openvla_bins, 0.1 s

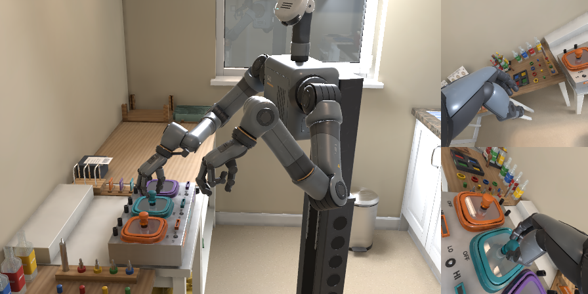R -244 160 1657, 0 93 36, -85 19 -49, 24, tips 16 27 124, 25 68 125, 6 67 125, -13 41 60. L -7 103 1185, -1 93 37, 96 -9 25, 36, tips 17 -20 124, 26 -73 124, 6 -73 124, -13 -40 67. Base. Camera 1767, 1 -93 -36

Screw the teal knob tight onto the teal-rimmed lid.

128 128 128 127 166 143 25 128 128 128 128 128 128 128 128 128 128 128 128 128 128 128 128 128 128 97 128 128 128 128 128 128 128 128 128 128 128 128 128 128 128
